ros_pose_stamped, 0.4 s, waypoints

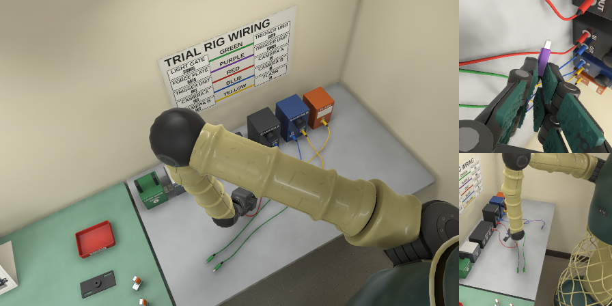R 506 -453 92, -17 -77 -62, 3 -63 77, 8. Base. Camera 300 115 1264, 25 -49 -83, -93 -35 -7
pose: {position: {x: 0.5056, y: -0.4528, z: 0.0924}, orientation: {x: 0.900, y: -0.023, z: -0.082, w: 0.428}}
gripper: {position: 0.0080}
base: {forward: 0.0000, left: 0.0000, turn_left: 0.000}

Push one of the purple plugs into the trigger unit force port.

pose: {position: {x: 0.6094, y: -0.4250, z: 0.0877}, orientation: {x: 0.800, y: -0.163, z: -0.137, w: 0.562}}
gripper: {position: 0.0003}
base: {forward: -0.0001, left: 0.0000, turn_left: 0.000}
